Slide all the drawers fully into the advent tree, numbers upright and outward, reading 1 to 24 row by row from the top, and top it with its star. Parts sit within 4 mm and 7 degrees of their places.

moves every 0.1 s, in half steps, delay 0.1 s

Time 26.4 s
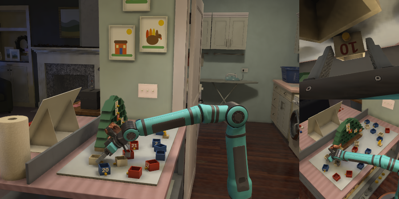C511 R436651610430571510486500401059

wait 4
R502498500500500500493
R502498500500500500504
hold
hold
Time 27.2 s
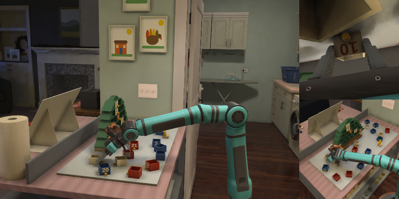C511 R436651610430571510486500401050

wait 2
R514492500
R530488499
R552476504
R571464516
R580452541500502500500
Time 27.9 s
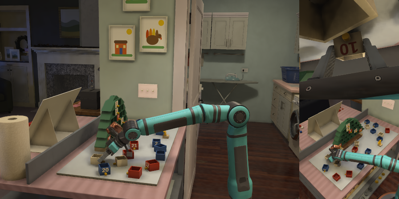C511 R441649610430571510486500401050

R583442565
R581436591
R576432606500502500500
R570430616
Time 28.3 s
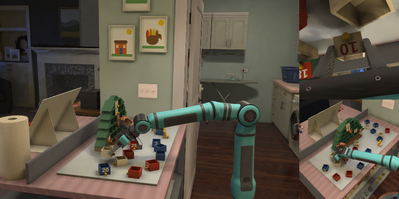C511 R454640621430571510486500401050

R568430618502504500500
R566430619502504500500
R564432621
R557438626500504500500
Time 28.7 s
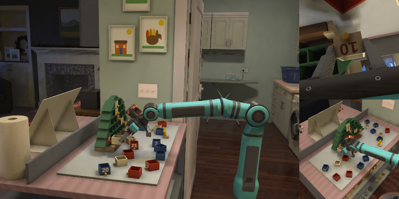C511 R466629640430571511484500401050

R547446631
R532458637502504500500
R522464642502504500500
R516470648
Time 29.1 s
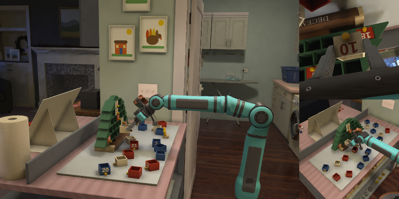C511 R473620662430571512483500401050

R513472649500504500500
R508474645500504500500
R505476637502504500500
R499480614502504500500
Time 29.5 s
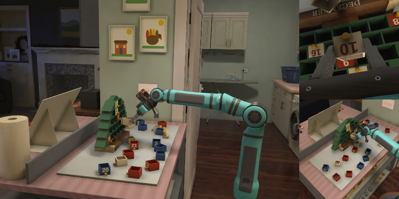C511 R475616687431571513481499402050

R493484590
R489488558
R488494531
hold
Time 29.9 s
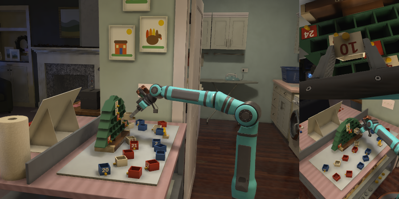C511 R473614702431571514480500402050

R496498502
hold
hold
hold
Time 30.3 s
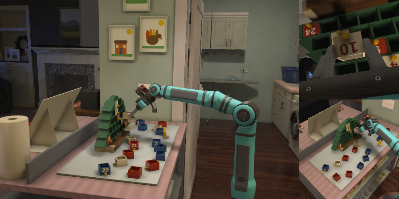C511 R472614703431571514480500402050

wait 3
R502498496
hold
hold
R502496496
hold
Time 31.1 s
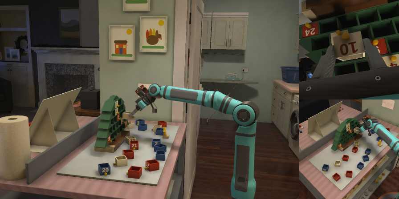C511 R472614702431571514480500402050

hold
hold
R492500502
R484500503
R476502505
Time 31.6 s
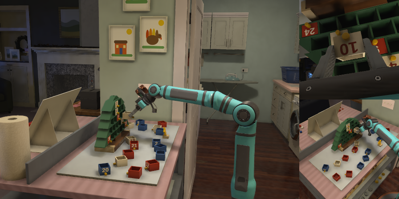C511 R471614702431571514480500402050

R476498505
R480496503
R480496503
R472498505
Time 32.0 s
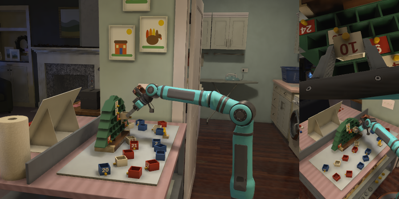C511 R467614703431571514480500402050

R464498507
R460498506
R466498505
R478498503
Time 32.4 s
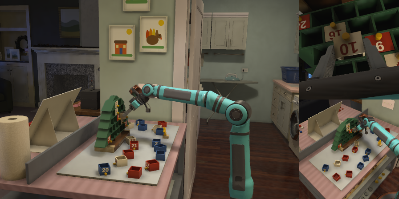C511 R461614705431571514480500402050

hold
hold
hold
R502498498500502500510
